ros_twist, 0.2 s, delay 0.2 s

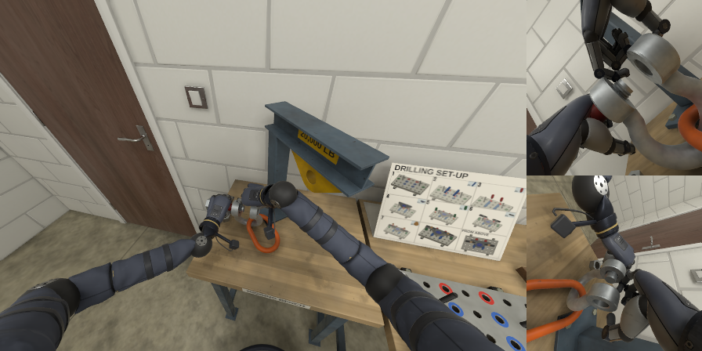R 563 78 142, 54 -8 -84, 15 99 0, 25, tips 16 19 107, 17 75 108, 6 43 72, -10 40 62, -22 40 57. L 612 190 95, 82 -4 -57, -56 19 -81, 16, tips 26 -7 127, 20 -39 66, 5 -37 67, -10 -31 67, -20 -30 67. Base. Camera 136 9 646, 76 7 -64, 10 -100 0

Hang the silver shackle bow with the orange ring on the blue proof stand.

right_twist: {linear: {x: -0.036, y: 0.007, z: 0.074}, angular: {x: 0.00, y: 0.00, z: 0.00}}
right_gripper: {position: 0.025}
right_thumb: {thumb_x: 0.000, thumb_y: 0.000, thumb_z: 0.000}
right_index: {index_x: 0.000, index_y: 0.000, index_z: 0.000}
right_middle: {middle_x: 0.000, middle_y: 0.000, middle_z: 0.000}
right_ring: {ring_x: 0.000, ring_y: -0.001, ring_z: 0.007}
right_little: {little_x: 0.000, little_y: 0.000, little_z: 0.000}
left_twist: {linear: {x: 0.000, y: 0.000, z: 0.000}, angular: {x: 0.00, y: 0.00, z: 0.00}}
left_gripper: {position: 0.014}
left_thumb: {thumb_x: 0.000, thumb_y: 0.000, thumb_z: 0.000}
left_index: {index_x: 0.000, index_y: 0.000, index_z: 0.000}
left_middle: {middle_x: 0.000, middle_y: 0.000, middle_z: 0.000}
left_ring: {ring_x: 0.000, ring_y: 0.000, ring_z: 0.000}
left_little: {little_x: 0.000, little_y: 0.000, little_z: 0.000}
cmd_vel: {linear: {x: 0.000, y: 0.000}, angular: {z: 0.00}}
